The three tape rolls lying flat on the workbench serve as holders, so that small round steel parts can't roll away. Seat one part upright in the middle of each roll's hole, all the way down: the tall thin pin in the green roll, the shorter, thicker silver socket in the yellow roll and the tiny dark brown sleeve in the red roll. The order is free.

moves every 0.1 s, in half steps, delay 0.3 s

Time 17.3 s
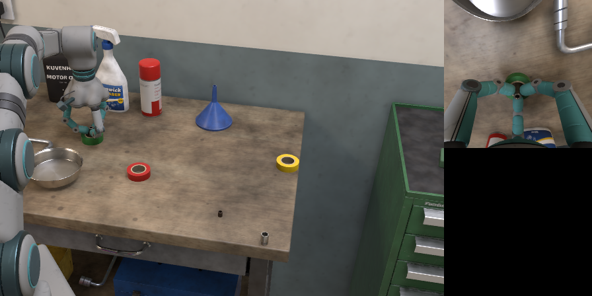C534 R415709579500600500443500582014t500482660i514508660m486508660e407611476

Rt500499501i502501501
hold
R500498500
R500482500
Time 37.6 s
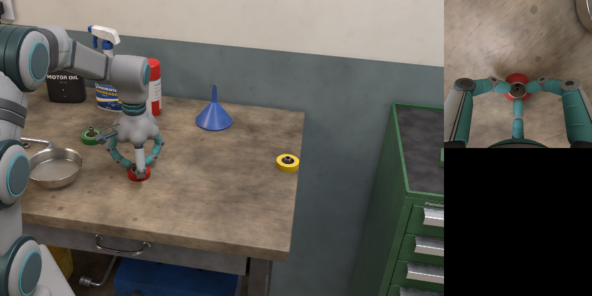C534 R454710538500600500475500597033t500474661i523513661m478513661e421591448

R500436500
R500430500
R500432500
R500446500
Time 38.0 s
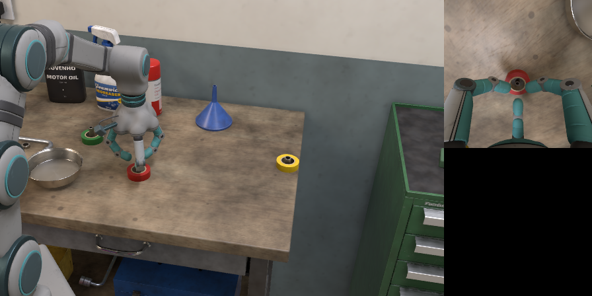C534 R454702538500600500475500597033t500474661i523513661m478513661e420589446

R500464500
R500482500
R500492500
hold
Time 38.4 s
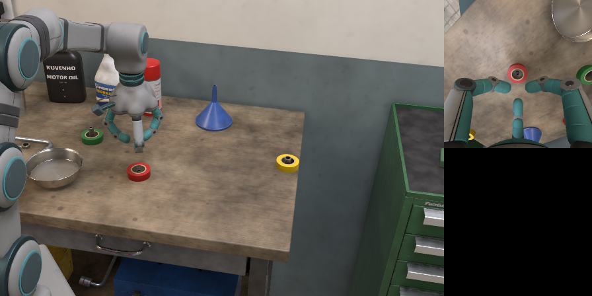C534 R454690538500600500475500597033t500474661i523513661m478513661e419587441

hold
hold
hold
hold
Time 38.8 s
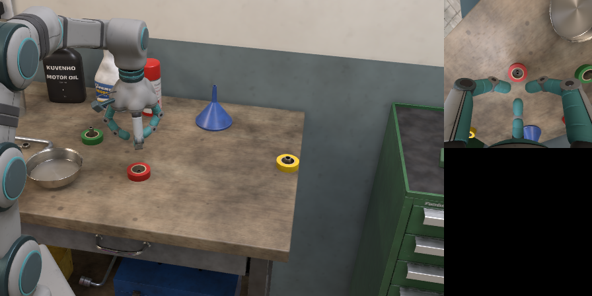C534 R454688538500600500475500597033t500474661i523513661m478513661e419586441

hold
hold
hold
hold
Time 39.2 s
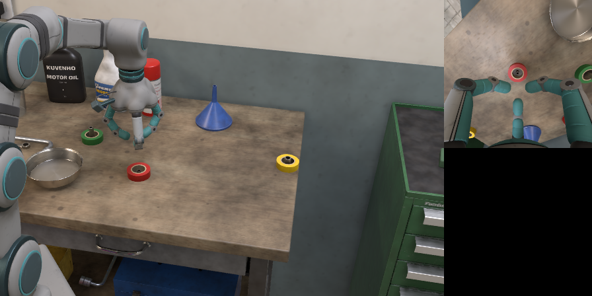C534 R454688538500600500475500597033t500474661i523513661m478513661e419587441

hold
hold
hold
hold
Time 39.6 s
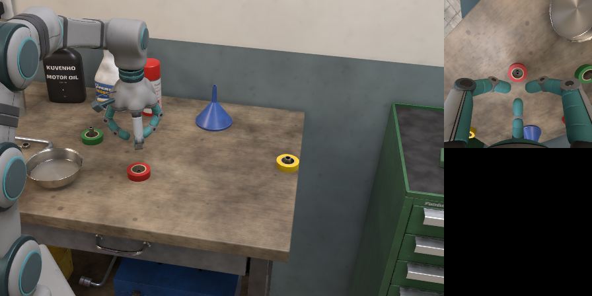C534 R454688538500600500475500597033t500474661i523513661m478513661e419587441

done
